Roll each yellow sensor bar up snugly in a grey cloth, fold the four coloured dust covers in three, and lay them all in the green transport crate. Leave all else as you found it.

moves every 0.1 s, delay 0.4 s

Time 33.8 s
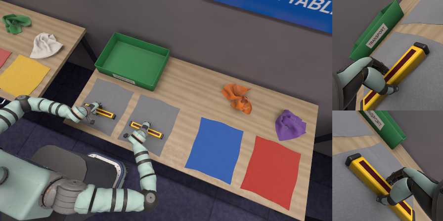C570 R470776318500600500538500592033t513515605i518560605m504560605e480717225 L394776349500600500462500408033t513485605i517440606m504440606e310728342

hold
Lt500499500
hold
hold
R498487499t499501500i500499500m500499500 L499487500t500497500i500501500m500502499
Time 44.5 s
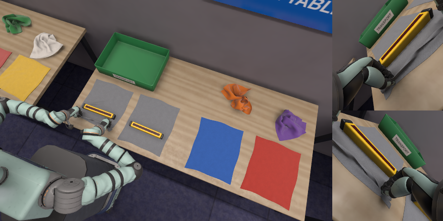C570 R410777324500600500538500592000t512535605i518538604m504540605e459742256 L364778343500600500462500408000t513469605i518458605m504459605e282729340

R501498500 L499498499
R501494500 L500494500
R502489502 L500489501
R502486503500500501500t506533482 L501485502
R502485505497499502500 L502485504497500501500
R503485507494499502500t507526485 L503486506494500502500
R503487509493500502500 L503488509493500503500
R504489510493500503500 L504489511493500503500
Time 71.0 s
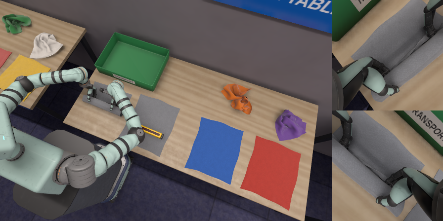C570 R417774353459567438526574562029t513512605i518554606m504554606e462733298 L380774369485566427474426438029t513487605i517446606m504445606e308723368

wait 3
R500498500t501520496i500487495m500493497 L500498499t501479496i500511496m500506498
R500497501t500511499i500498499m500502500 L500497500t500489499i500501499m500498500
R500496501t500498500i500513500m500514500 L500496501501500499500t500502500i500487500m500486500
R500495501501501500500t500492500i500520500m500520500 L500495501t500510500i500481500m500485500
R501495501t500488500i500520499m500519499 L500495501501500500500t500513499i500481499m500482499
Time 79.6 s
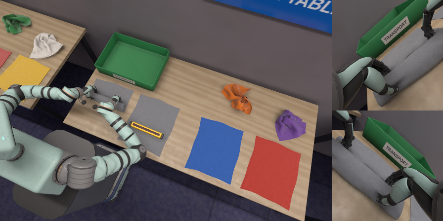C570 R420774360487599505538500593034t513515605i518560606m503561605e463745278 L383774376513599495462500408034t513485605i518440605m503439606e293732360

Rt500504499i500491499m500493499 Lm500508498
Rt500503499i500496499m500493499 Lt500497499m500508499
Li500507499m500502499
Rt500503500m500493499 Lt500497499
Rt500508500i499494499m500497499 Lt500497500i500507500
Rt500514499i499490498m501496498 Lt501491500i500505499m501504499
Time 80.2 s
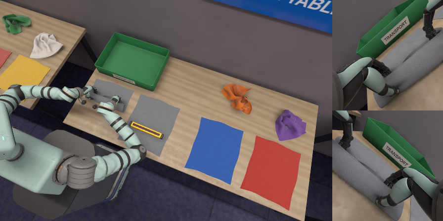C570 R420774360487599505538500593033t513510605i518555606m503556606e463745278 L383774376513599495462500408033t512490605i518444606m503444606e293732360

Rt500503500i500495500m501498499 Lt501484498i499509496m501506498
Rt500507500i500496499m500497499 Lt501478497i499513495m500508498
Rt500513498i500492497m500495498
Rt501520497i499488495m500493497
Rt501522496i499487495m500492497 L499499499
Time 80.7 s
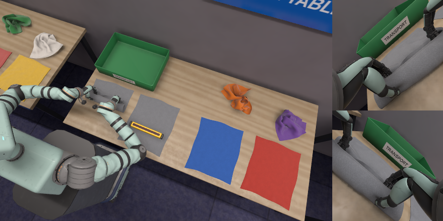C570 R420774360487599505538500593033t513508605i518553606m503553606e463745278 L383773376513599495462500407033t513492605i518447607m503446605e293732360

Rt501522497 Lm501508497
hold
Lt501478496m501509497
hold
hold
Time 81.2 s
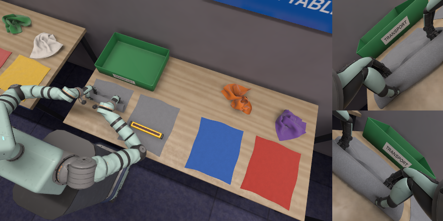C570 R420774360487599505538500593032t513508604i518553606m503553605e463745278 L383773376513599495462500408032t512491605i518447606m503447606e293732360

hold
hold
hold
hold
hold
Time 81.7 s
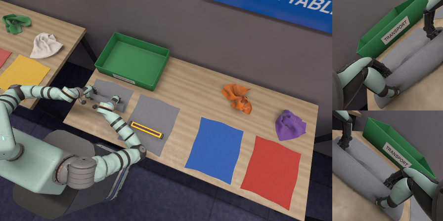C570 R420774360487599505538500593032t513508605i518552606m503553606e463745278 L383774376513599495462500407032t513491605i518447606m504447606e293732360

hold
hold
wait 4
R500498501496501502500 L500498500496500502500
R501498502492501504500 L501497502491500504500
R502498504488500505500e501491517 L502497504487500505500
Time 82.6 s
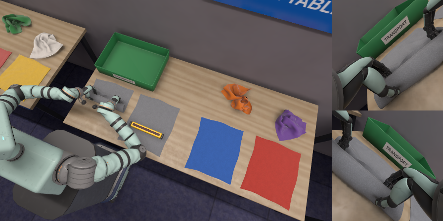C570 R420774360487599505538500593032t512508605i518552606m503553606e463745278 L383774376513599495462501407032t513491605i518447606m504447606e293732360

R502497505485500506500 L502497505485500506500
R502497505484500506500 L502497505484500507500
R502497504484500506500m501492497 L502497505484500507500
R502497504484500507500 L502497504484500506500
R502497504485500507500 L501498505484500507500
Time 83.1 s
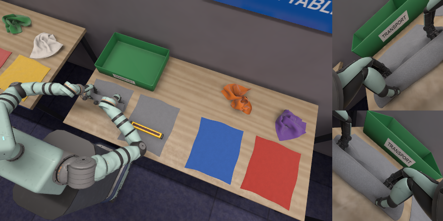C570 R421773361479597487538520591032t512508605i518552605m503553606e463742285 L384773377506597477463481409032t513491605i518447606m504447607e297729364

R501498504485500506500 L501499505484500507500
R502499505484500506500 L502500505484500506500
R502500505484500506500 L502501505484500506500
R501501504484500506500 L501501504484500507500i500513495
R502501503484500506500 L501501504484500507500t501478496
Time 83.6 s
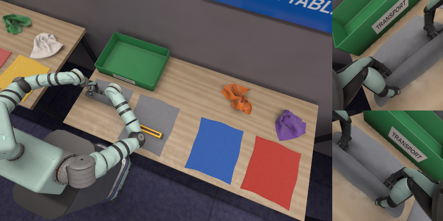C570 R422773363467585459533551580031t513508605i518552605m504553606e461735296 L385773379493585448467449421032t513491605i518447606m504447607e306723368

R502501503485500506500 L501501503485500506500
R501501502488500505500 L501501502488500505500
R500500501491500504500 L501500501491500504500
R500499500495500502500 L500499500495500503500
hold
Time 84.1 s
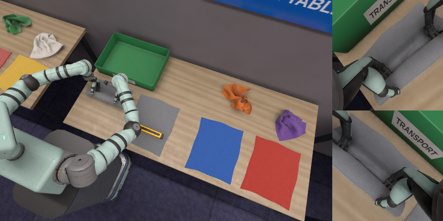C570 R423774365457563435524577559031t513508605i518552605m504553606e455728307 L385774381484563424475423441032t513491604i519447606m504447607e319720368

R499499498 L499499499500500500500
hold
Lt498498500
Lt497508500
hold
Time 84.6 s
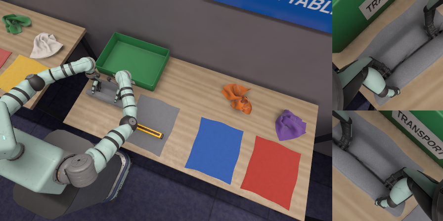C570 R423774366455555430521583552031t513508605i518552605m504553606e452726311 L386774381481555419479417448032t513491604i519447606m504447607e324719368

Lt498507499
hold
Lt499501499
Lt500498500
hold
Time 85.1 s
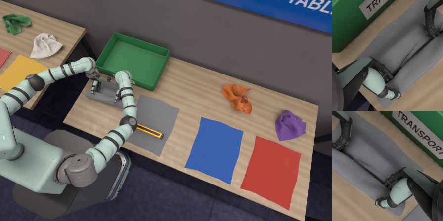C570 R423774366455556430521583552031t512508605i518551605m504552606e452726311 L386774381481555419479417448029t510498604i518459601m504455603e324719368

Lt500497501
hold
hold
Rt500499500i500499500m500499500
Rt499490499i500499500m500499500
Rt498487500i500503501m500502501
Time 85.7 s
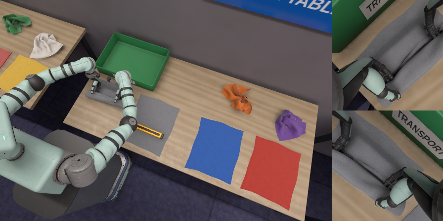C570 R423774366455556430521583552031t512508605i518551605m504552606e452726311 L386774381481555419479417448027t510497604i518460601m504455603e324719368

Rt498489499
Rt499499500
Rt500502500
hold
Rt501502500
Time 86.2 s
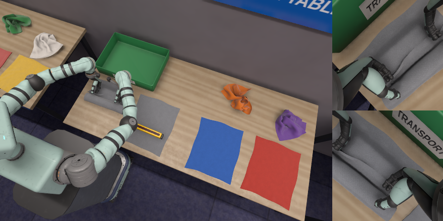C570 R423774366455555430521583552036t511502604i518550605m504551606e452726311 L386774381481555419479417448026t510496605i518460601m504455603e324719368

hold
Rt500501500
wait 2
R500494499502500499500t501508500i500517500m500519499 L499495498503500499500t503492500i500477504m500479502
R499490498505500497500t502507500i500518500m500522498 L499490498506500497500t503494500i500472504
R499488497509500496500m500518499 L499487497508500496500i500475503
R499487496511500495500t501502500m500511499 L498486496511500495500m500490501
R498488495512500495500m500502500 L498488495513500495500m500495500
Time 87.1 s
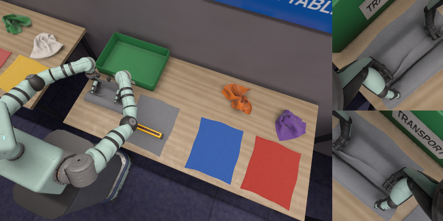C570 R423774366455556430521583552035t511503604i518551605m504551606e452726311 L386774381481556419479417448027t510496605i518459601m504455603e324719368

R498490495513500495500m500498501e509509486 L498491494513500495500
R498493493514500494500m500496501 L497493493513500494500
R497494492514500494500 L496494492514500494500
R496495491514500494500m500498500 L496494491514500494500
R496495491514500495500 L496495491514500494500
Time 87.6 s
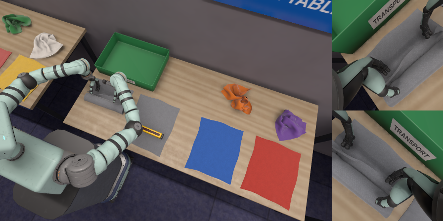C570 R422768365462574445529566569048t513510604i518569605m504572605e460729303 L385769380487574434471434431046t513491605i518432605m504432605e312718370

R496496490514500495500 L496496491514500494500
R496497490514500494500 L496497490514500494500
R496498490514500494500 L496498490514500494500
R496499491515500494500 L496499490515500494500
R496500490515500494500e498515480 L496500490515500494500
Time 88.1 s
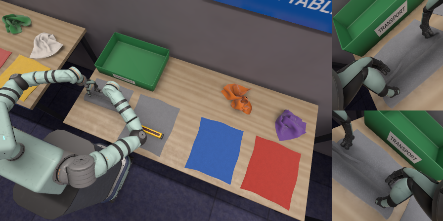C570 R421767361471590468535541584046t513510604i518569605m504569605e465734294 L384767377497590457465459416047t513491605i518431605m504432605e301720369

R496501490515500494500 L497501490515500494500
R496502492514500494500 L497502491514500495500
R497504494512500495500 L498504494511500495500
R499508496509500497500 L499507497509500496500
R499511498506500497500 L499510498507500497500
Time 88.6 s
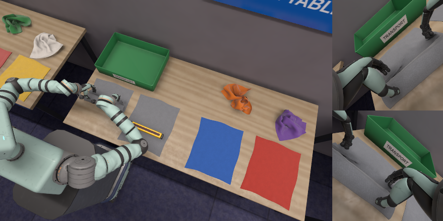C570 R419767357483598495539511592046t513510604i518569605m504569605e465741283 L382767373509598485462489408047t513490605i518431605m504431605e294725365

R499510499504500498500 L499510498504500498500
R499508498 L499508498502500499500
R500504498501500500500 L500504499
R500500499
hold
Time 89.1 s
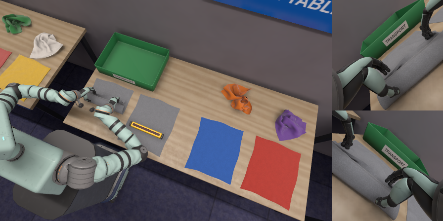C570 R419772356489599511539494592046t513510604i518569605m504569605e465745276 L382772371515599500462506408047t513491605i518431605m504431605e291731361

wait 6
Rt500505500i500495500m500495500 Lt500494500i500505500m500505500
hold
Ri500495500m500495500 L500498499i500505500m500505500
Rt500504500i500495500m500495500 Lt500495500i500505500m500505500
Rt500504500i500495500m500495500 Lt500496500i500505500m500505500
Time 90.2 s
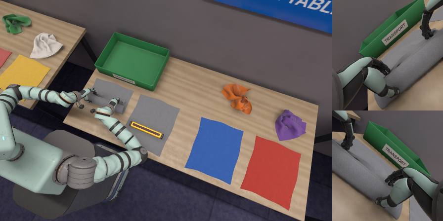C570 R419773356489599511539493592045t513511604i518568605m504568605e465745275 L382773371516599501462507408045t513490605i518432605m504432605e291732360

Rt500504500i500495500m500495500 Lt500496500i500505500m500505500
Rt500504500i500495500m500495500 Lt500495500i500505500m500505500
Rt500505500i500494500m500495500 Li500506500m500505500
Rt500501500i500493500m500494500 Lt500498500i500506500m500506500
Ri500492499m500494499 Li500507499m500506499
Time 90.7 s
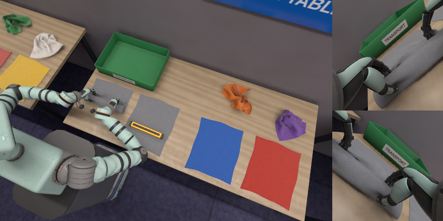C570 R419773356489599511539493592034t513515605i518561606m504561605e465745275 L382773371516599501462507408033t513485605i518439606m504439605e291732360

Ri500491499m500493499 L499499499i500502499m500507499
Rt500503499i500491499m500493499 Lt500496499m500507499
Rt500503499i500497499m500493499 Lt500496499m500507499
Rt500503499m500493499 Lt501490498i500505499m500504498
Rt500503500m500493499 Lt501483497i499509498m500505497
Rt500506500i500495499m500497499 Lt502478496i499512497m500507497
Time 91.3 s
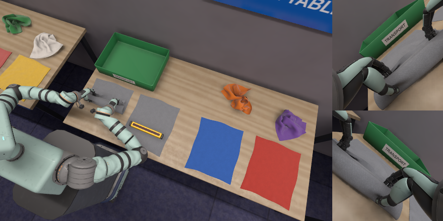C570 R419773356489599511539493592033t513511605i518557606m504557606e465745275 L382773371516599501462507408033t512488605i518442606m504443606e291732360

Rt500513499i499492498m500496497
Rt501520498i499488497m500494497
Rt501521497i499487496m500493497
hold
Rt501521497
hold
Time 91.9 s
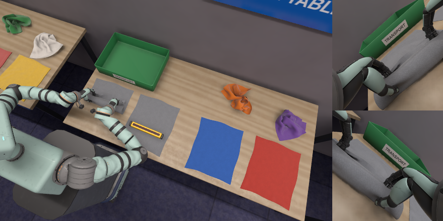C570 R419773356489599511539493592033t513508605i518554605m503553606e465745275 L382773371516599501462507408031t512487605i518443605m504443606e291732360

hold
R500498499496500501500 L500497500497500502500
R500496500492500503500 L500496500492500504500
R500495500489500505500 L500495500488500505500
R500494500486500506500m501492497 L499494499486500506500
R500495500485500506500t501522497i500486496 L499496499485500506500m500508497
R500498500485500506500i500488496m501492497 L499500500484500507500t500488497
R500500500484500506500t500515497i500492498m500492498 L500500500484500507500t500491497i500504499m500507498
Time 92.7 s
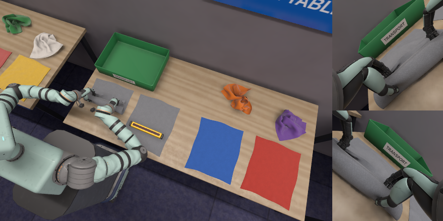C570 R419773356487599505539500592032t513509605i517554606m503553606e464745277 L382772371513599495461500408031t512487605i517444605m504443606e292730361

R500501500484500506500t500512497i499494498m500493498 L500499500485500506500t500494498i500504499m500505499
R500500499485500506500t500508498i500495499m500494499 L500499499485500506500m500505499
R499500499485500506500t500509498i500494499m500494499 L500500499485500506500t500494498i500504499m500505499
R499501499485500506500i500494499 L500500499485499506500i500504499
R500501499485500506500t501511497i499493498m500494499 L499500499485499506500t501493499i500505499m500504500
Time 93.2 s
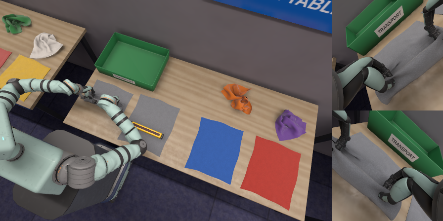C570 R418771355475594478537530588005t514526603i517541602m504546604e464740286 L381771371501594467463470412005t514469602i517454602m504450604e297724366

R500501499485500506500t501512497i498492498m500494499 L499501499485500507500i500506499
R500502499485500506500t501513496i499492497 L500502499485500507500t501492498m500504499
R500503499485500506500i499491496m501495498 L499503499485500506500t501491497i499508497m500505498
R500504498486500506500t501515495i500490495m501495499 L499503499485500505500t501490497i499508497m500505499
R499503498488500505500t501517495m501495499 L499502499488500505500
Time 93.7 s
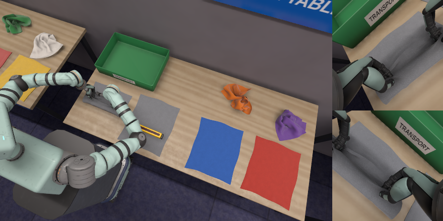C570 R418772355464578449531561573000t513527603i518539604m503541604e463734296 L381772370490578439470439427001t513468602i517455603m504454604e304720369

R499503498491500504500 L500501499491500504500
R500502498495500502500i499490495 L499500499495500502500t502489496i500509497m500504499
Lt502488496
L499499499
Li499509496m501504498
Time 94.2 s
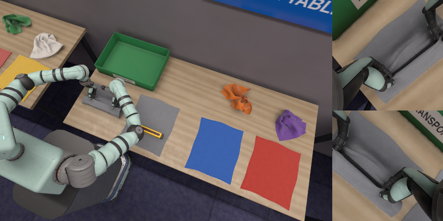C570 R418774354456558431523581554000t513526604i516538604m505535603e460730302 L381773369482558421478419446000t513468603i517456604m503457604e312719369

Lt502487495m501505498
hold
Li500510496
hold
hold
Lt501486495
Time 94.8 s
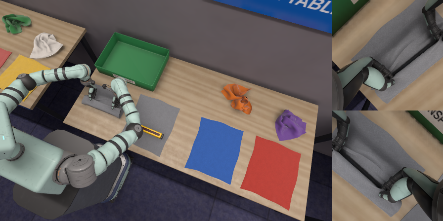C570 R418774354455555429521583551000t514525604i518538604m505535603e459730303 L381773369481556419478417448000t513469603i517457605m504458604e312719369

hold
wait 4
R499498497503500499500 L500497498502500499500
R499495497505500498500 L499495498504500498500
R499493496507500497500m499498499 L499493497507500497500
R499491495510500496500 L499491496509500497500
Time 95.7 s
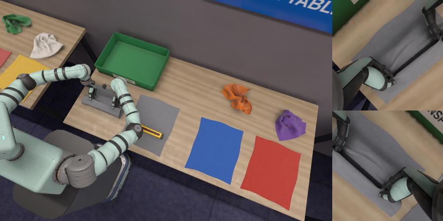C570 R418774354455555429521583551000t514525604i518538604m505535603e459730303 L380773369481556419478417448000t513469604i519457605m504458604e312719369

R498490495511500496500t500514495i498492496m499498499e506506489 L498491496510500496500
R498491495511500496500t500509497i499495498m500499500 L498492496510500496500
R498493494510500495500t500509498 L498493495510500496500
R497493493510500495500 L497493493511500496500
R497494492511500496500 L497494492511500495500
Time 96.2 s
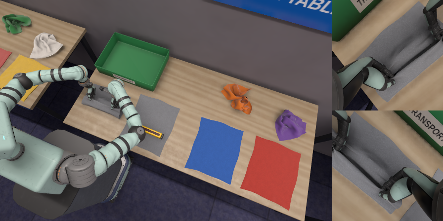C570 R417771353459568439526573563000t514526604i518538604m504535604e463731298 L380770368485567428474427437000t514469604i519457605m504458604e307718370

R497494491511500496500 L496495492510500495500e488505496
R496496491511500496500m500499500 L496496491510500496500e490506496
R496497492511500496500 L496497491511500496500
R496498492511500496500 L497497491511500495500
R497498492511500495500 L497498491511500495500
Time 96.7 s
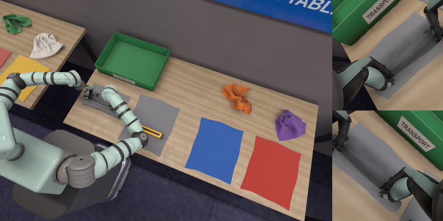C570 R416768350466582454532556577000t514526605i519538604m504536604e467733292 L379768365492582443468444424000t514469604i519457605m504459604e300718369

R497498491511500495500e498511487 L496499492511500496500
R497499491510500496500 L496499492510500496500
R497500493508500496500 L498499493508500497500
R497500495506500497500m500499499 L499499495506500498500
L499499497504500499500
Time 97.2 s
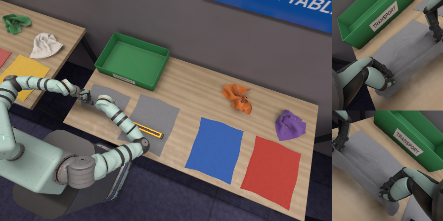C570 R415768347473592471536537586000t514526605i519538604m504536605e468737286 L378768362499592460465462415000t514469604i519457605m504459604e295720368

L499499498
R500498499
hold
hold
hold
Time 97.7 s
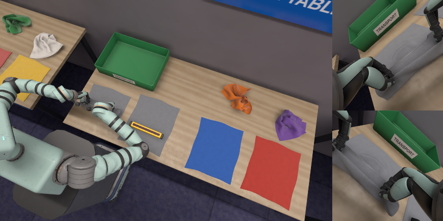C570 R414768345477596482537526589000t514526605i519538604m504536605e467741281 L377768360503596471463474411000t514469604i519457605m504459604e293723366

R500499499502500499500t500507498i499498499m500502500 L500498500501500499500t501489496i498507497m500501499
R500498500503500499500t499498499i500511502m499514502 L500498500503500498500t500502499i499494500m499490501
R500498500504500499500t499487500i501524503m499523502 L500498500504500498500t499516501i500481501m499480502
R500498500504500498500t500484500i500527502m500528501 L500498500503500499500t499522501i500479500m500476501
R500498501503500498500i499523499 L500498500503500499500t499520501i499480500
R500498501503500499500t500492500m500512499 L500498501504500498500t500511500m500489499
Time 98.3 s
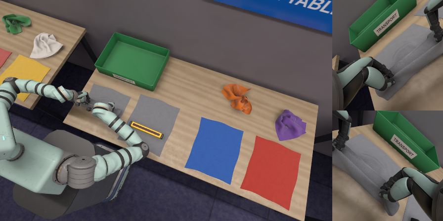C570 R414768345478596484538523590000t513526605i518539604m504539605e467741281 L377768360504596473463476410000t513468603i518456605m504457604e293723366

R500498500504499499500 L500499501504500498500m500495500
R500498500504499498500 L500499500503500499500i500498500
R500498500503500498500m500501500 L500498499503500499500
R500498500503500499500 L500498500504501498500
R501498501504500499500 L500498500504501498500
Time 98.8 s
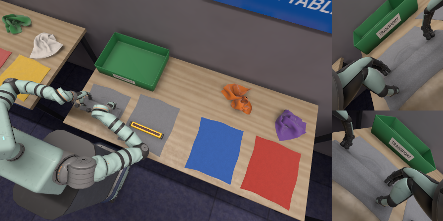C570 R414768346481598490538517591043t513511605i518567606m503567606e467742280 L377768361507598479462483409044t513489604i518433605m503433605e292724365

R500498501504500499500 L500498500503500498500
R500498500503500499500 L500498500503500499500
R500498500503500498500 L500498501503500499500
R500498500504500498500 L501499501504500498500
R500498500503500499500 L500499500
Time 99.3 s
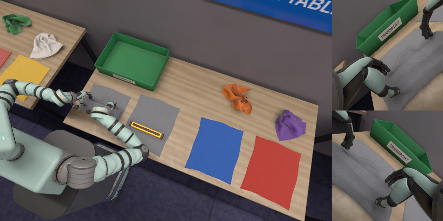C570 R415768347483599497538509592046t513510605i518568605m503568606e467742278 L378768362510598486461490408046t513490604i518432605m503431605e291725364

R500498500502500500500 L500498499502500499500
hold
hold
R500501499t500503500i500497500m500497500 L500500499t500496500i500503500m500503500
R500502499t500504500i500498500m500498500 L500502500i500502500m500501500
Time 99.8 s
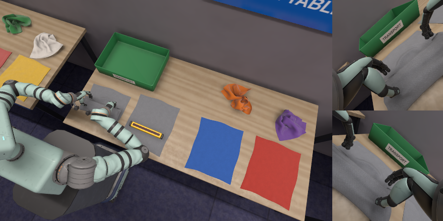C570 R415767347486599502538503592046t513510605i518568605m503568606e467743277 L378767363512599491461496408046t513490604i518432605m503431605e291726364

R499504500t500509499i500494499m500497499 L499504500t500490499i500506499m500503499
R499505500t500501500i500499500m500499500 L499505499t500499500i500501500m500501500
R500505500500500499500t500506499i500495499m500497499 L500505500t500494500i500505500m500504500
R500505500t500498500i500501500m500499500 L500505500t500503500i500499500m500501500
R500505500 L500505500500499501500t500502500i500499500
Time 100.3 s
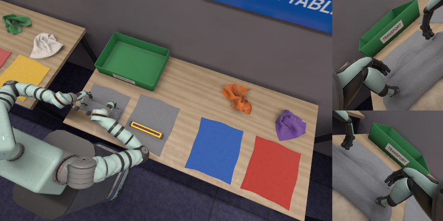C570 R415769347485599502538503592040t513514605i518566605m503566605e467743276 L378769363512599491461496408040t513486604i518434605m503433605e290727363

R500505500m500501500 L500505500
R500506500 L500505500
R500506499 L500505500
R500504499 L500504499
R500502500 L500503499
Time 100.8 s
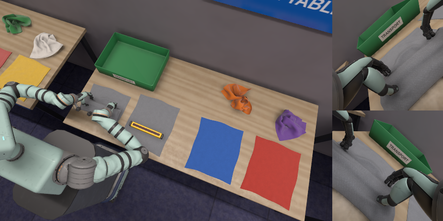C570 R415773348486599502538503592038t513514604i518564605m503564605e466744275 L378772363511599491462496408038t513486604i518435605m503435605e291729362

R500500500500501500500 Lt500500501
hold
hold
hold
Rt500504500i500497500m500497500 Lt500496499i500503500m500503500
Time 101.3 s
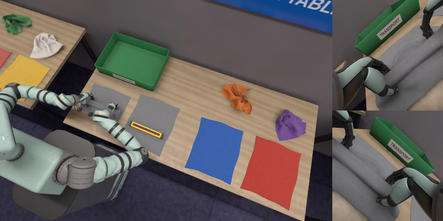C570 R415775348486599502539503592039t513514604i518565605m503565605e466745274 L378775363511599491462496408039t513487604i518435605m503435605e291730361

Rt500505500i500496500m500496500 Lt500494499i500504500m500505500
Rm500496500 Li500504500
Rt500504500i500496500m500496500 Lt500496500i500504500m500505500
Rt500504500i500496500m500496500 Lt500496500i500505500m500505500
Rt500505500i500496500m500495500 Lm500505500
Rt500501500i500495500m500495500 Lt500499500i500505500m500506500
